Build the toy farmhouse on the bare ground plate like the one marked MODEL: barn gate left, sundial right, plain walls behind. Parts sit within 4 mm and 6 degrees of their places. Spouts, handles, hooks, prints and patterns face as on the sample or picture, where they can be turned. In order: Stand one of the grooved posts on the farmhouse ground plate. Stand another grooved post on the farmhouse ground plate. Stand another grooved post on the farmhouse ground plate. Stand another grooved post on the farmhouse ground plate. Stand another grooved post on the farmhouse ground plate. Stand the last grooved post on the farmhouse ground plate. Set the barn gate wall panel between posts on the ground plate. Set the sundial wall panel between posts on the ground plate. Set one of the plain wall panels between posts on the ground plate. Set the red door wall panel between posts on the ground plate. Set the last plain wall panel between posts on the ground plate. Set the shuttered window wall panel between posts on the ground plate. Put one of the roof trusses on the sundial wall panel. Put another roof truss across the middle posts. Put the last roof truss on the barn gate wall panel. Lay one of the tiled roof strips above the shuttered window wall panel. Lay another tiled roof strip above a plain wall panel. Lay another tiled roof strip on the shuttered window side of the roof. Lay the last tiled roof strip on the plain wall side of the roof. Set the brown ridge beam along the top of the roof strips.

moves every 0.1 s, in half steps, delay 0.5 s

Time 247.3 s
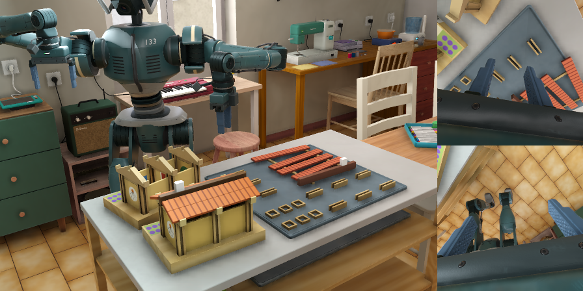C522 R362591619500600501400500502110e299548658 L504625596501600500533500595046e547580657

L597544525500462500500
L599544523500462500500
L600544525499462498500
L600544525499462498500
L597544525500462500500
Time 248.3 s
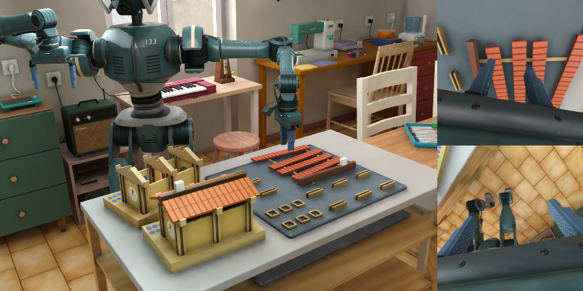C522 R362591619500600501400500502110e299548658 L556648608500600500464501593046e554578683

L524540506500492500500
L507522502
hold
hold
hold
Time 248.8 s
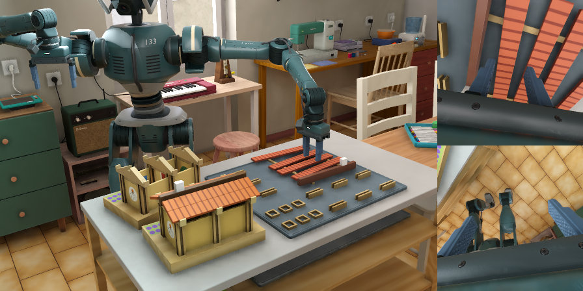C522 R362591619500600501400500502110e299548658 L576662613501600499441501581046e554580681

L502506499
L502516499
L500528500502498499500
L500534500
L500530500
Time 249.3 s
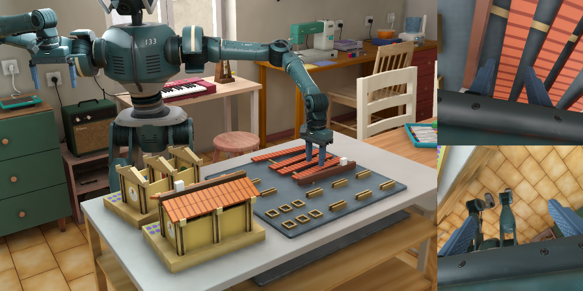C522 R362591619500600501400500502110e299548658 L577665613501600499441501580046e554581680

L500520500
L500510503
hold
L500500500
hold
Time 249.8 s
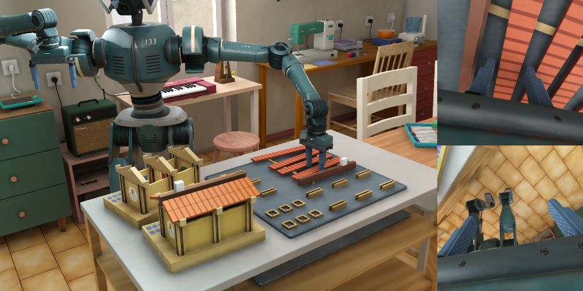C522 R362591619500600501400500502110e299548658 L577672613501600500440501580046e553584677

L502500499500500500460
L500500500500500500460
L499500498500500500460
L500500500499500498467
Le502492496
L500500500500500500500
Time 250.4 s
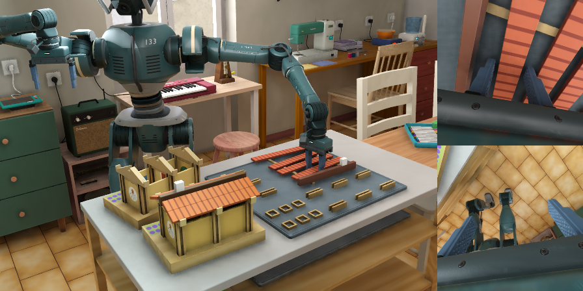C522 R362591619500600501400500502110e299548658 L577673613501600500440501580042e553584677

L500500500
hold
hold
hold
hold
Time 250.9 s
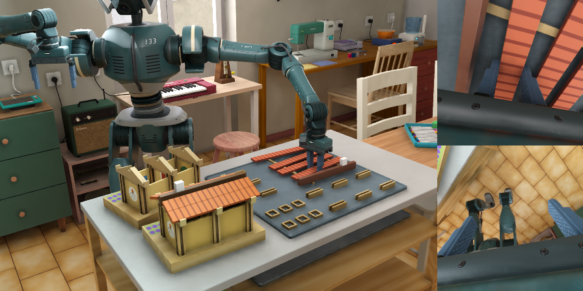C522 R362591619500600501400500502110e299548658 L577673613502600499440502580032e553583676

L500484500
L499462498
L489430496
L476410494499500498500
L456404488496500498500
L433414481496500498500
L415426478496498495500
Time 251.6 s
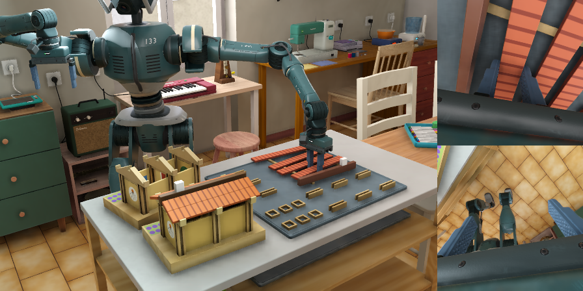C522 R362591619500600501400500502110e299548658 L577668613502600499440501580032e554582678

L405440476496498495500
L400448475495498497500
L396456473495498497500
L394462472493498495500
L393466470493498495500
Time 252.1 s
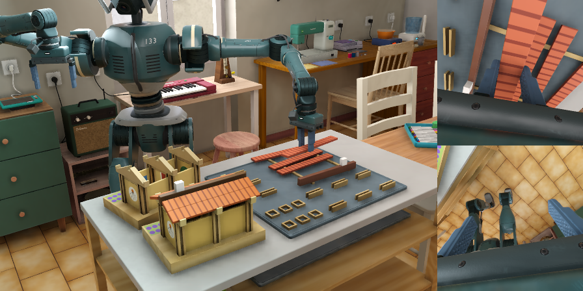C522 R362591619500600501400500502110e299548658 L564647610505600496440506580032e555577685

L393472473493498495500
L392474472493498495500
L392476472493498495500
L392476472493498495500e476508420
L392480472495498494500e471504414
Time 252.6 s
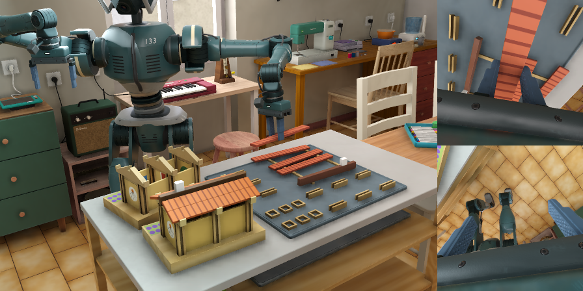C522 R362591619500600501400500502110e299548658 L537635603509599491438513578032e554578680

L392480472495498494500e462506409
L392482472493500495500
L392482472493500495500
L392482472492498494500
L390482470492498494500
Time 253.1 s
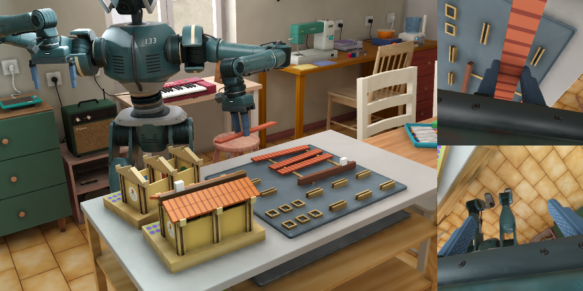C522 R362591619500600501400500502110e299548658 L508629595515598485438521575032e549580661

L390482470492498494500e421484417
L392482472493498495500e412464422
Re500500500 L392482472493498495500e410454432
L392486472493498495500e401452440
L394492472490498495500e399458450
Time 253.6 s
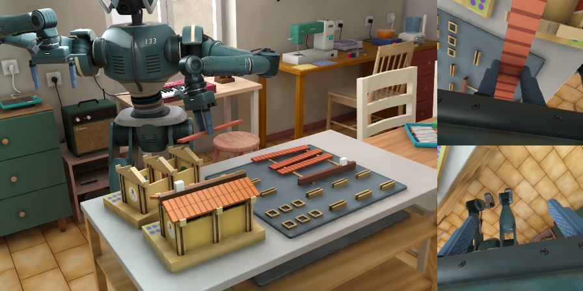C522 R362591619500600501400500502110e299548658 L476623587521595478438530573032e533582637

L400506472492498497500e402480460
L411526476493500498500
L428546480495500497500
L456550488
L480542496
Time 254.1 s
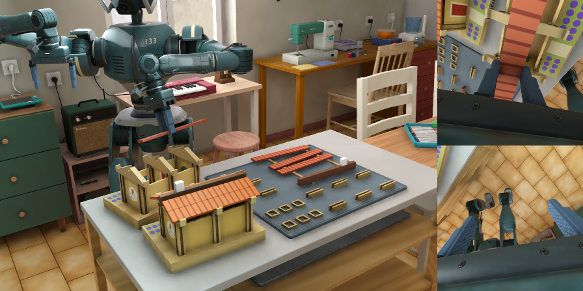C522 R362591619500600501400500502110e299548658 L448620580526592472438538569032e508572619

L497524500
hold
L501500502
hold
L500500500
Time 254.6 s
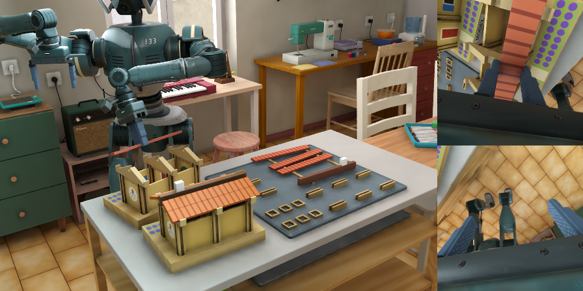C522 R362591619500600501400500502110e299548658 L434630576528591470439542567032e491575614

hold
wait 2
L500514500
L502526499500498500500
L502534499
L500532500
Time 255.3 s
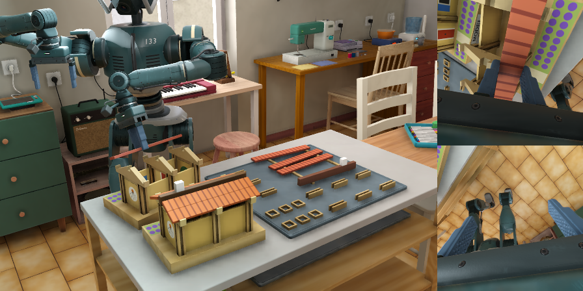C522 R362591619500600501400500502110e299548658 L435631576528591470439541567032e492576614

L500526500
L500518500
L500510500
hold
hold
L501502502500500500510
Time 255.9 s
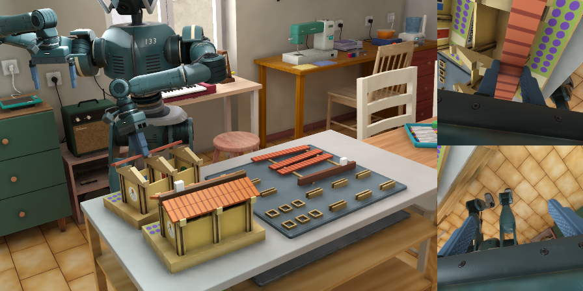C522 R362591619500600501400500502110e299548658 L435638576528591470438541567032e491580614

hold
hold
hold
hold
hold
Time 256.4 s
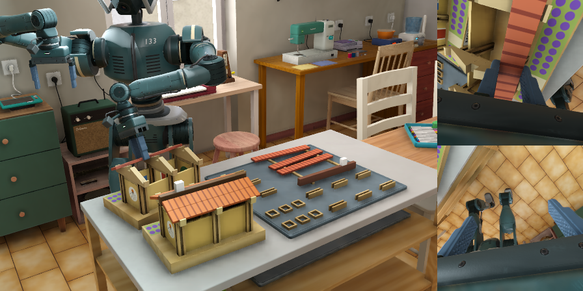C522 R362591619500600501400500502110e299548658 L435639576529591470438542567032e491580614

L497486503
L495468510
L506448529501500502500
L528442545504502502500
L558456553505502503500
L581476557507502505500
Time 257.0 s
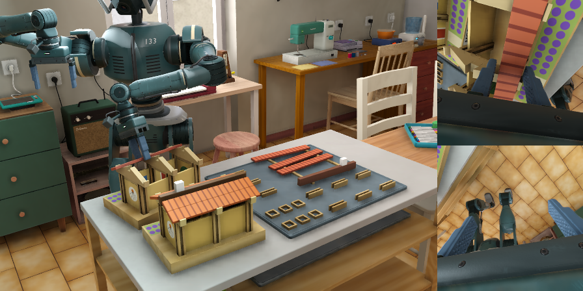C522 R362591619500600501400500502110e299548658 L435639577529591470438542567042e491580614

L595496556510502505500
L598506553510502505500
L598514550510502505500
L598516547508502506500
L600520546507502505500
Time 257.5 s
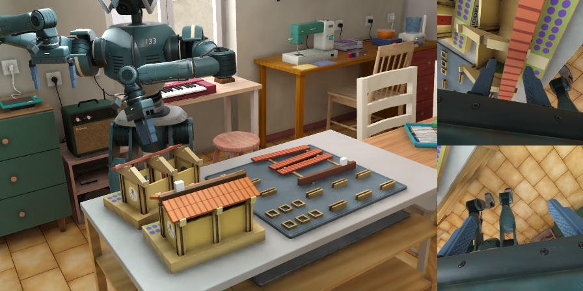C522 R362591619500600501400500502110e299548658 L445628587526592472438538569042e505575618

L599522545507502505500
L597522543508502503500
L596524541510502505500
L596526541508502506500
L599526542507502505500
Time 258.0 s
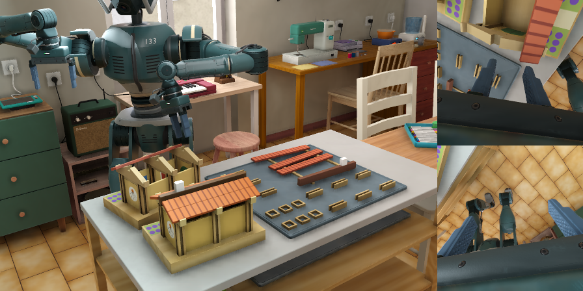C522 R362591619500600501400500502110e299548658 L471631600520595478438530573042e532577635

L598526540507502505500
L598526540507504505500
L598526540505502506500
L598526540505502506500
L598528540507502505500
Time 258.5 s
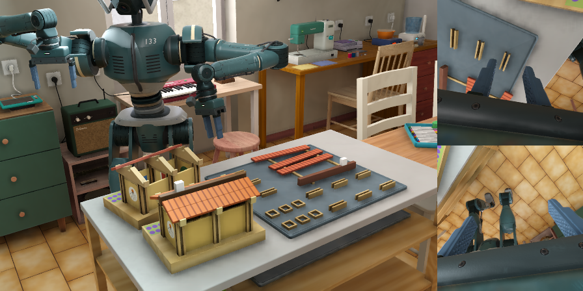C522 R362591619500600501400500502110e299548658 L497637611515597484439522576042e550579663

L599528539507502505500
L598526537505502503500e496494572
L599526539505504503500e494496563
L598526537505504506500e493500553
L596528539505502506500
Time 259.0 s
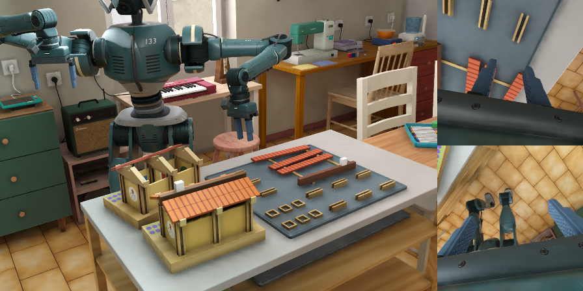C522 R362591619500600501400500502110e299548658 L523644622510599490440514578042e555576692

L593532538507502505500
L591534538505502503500
L585540532505502503500
L574546531505502503500
L549542521
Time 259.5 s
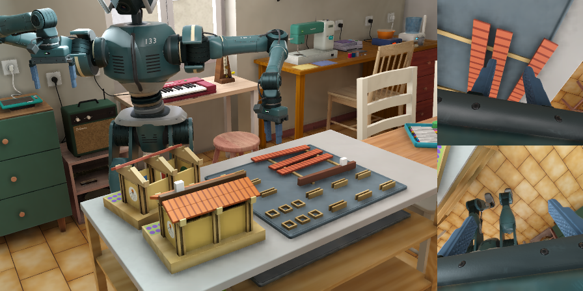C522 R362591619500600501400500502110e299548658 L549652632505600494441507580042e553575707

L526534512
L510520502
hold
hold
hold
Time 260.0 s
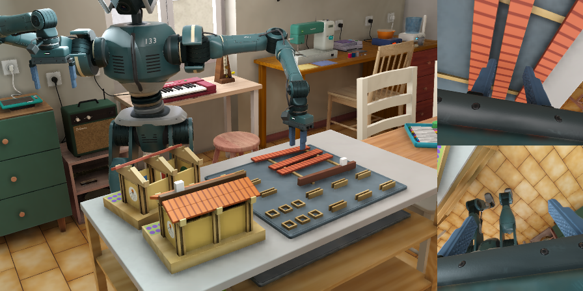C522 R362591619500600501400500502110e299548658 L568662640501600499442501582042e553574707

hold
L501514502
L503530503501502502500
L501538502
L500536500
L498522501
